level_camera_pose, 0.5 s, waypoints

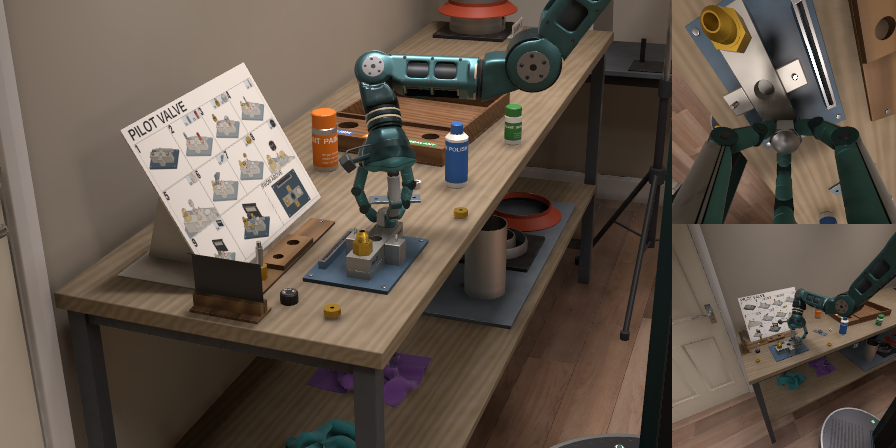R 64 720 1663, 0 100 0, -21 0 98, 27, tips 0 -20 153, 20 12 152, -19 11 152. Base. Camera 1636, -1 40 91, 100 3 0
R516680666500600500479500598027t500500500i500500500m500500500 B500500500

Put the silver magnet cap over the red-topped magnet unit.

R516680666500600500531500595013t500516492i481487490m519491490
